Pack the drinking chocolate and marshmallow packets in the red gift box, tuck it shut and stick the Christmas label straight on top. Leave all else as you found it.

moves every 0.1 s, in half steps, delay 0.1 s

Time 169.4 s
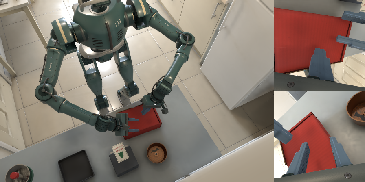C562 R502770344579558517498530405031e390728367 L509767357459589480415455474000e559718437

R485498490520526482500
R485496490518526481500 L503502499501498498500
R485496490518528481500
R483498489520528482500
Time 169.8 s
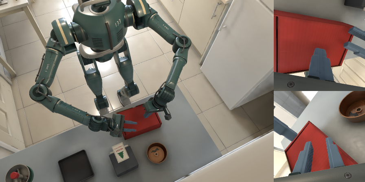C562 R499770342588547509486543411026e384731369 L511767355460590484415457470000e557718435

R483498489520526482500
R483498489519526484500
R483498489519528484500
R483498489520528482500
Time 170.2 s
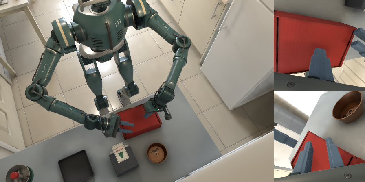C562 R495769339594535496475558423026e376736372 L511767355460590484415457469000e557718435

R481498488520528482500
R482498486518526481500
R482496486518526481500
R481498488520528482500
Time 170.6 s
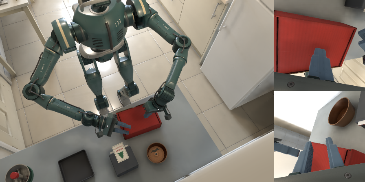C562 R491769336595523481470573438026e371740376 L511767355460590484415457469000e557718435

R481498488520528482500
R479500487520526482500
R479500487520526482500
R479498487517528483500
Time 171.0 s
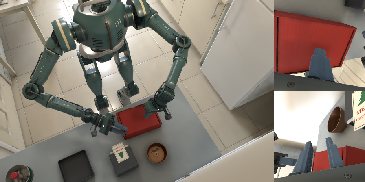C562 R487768334592515464469585457026e367746380 L511767355460590484415457469000e557718435

R479498487517528483500
R479500487520528482500
R479500487520528482500
R479500487520526482500
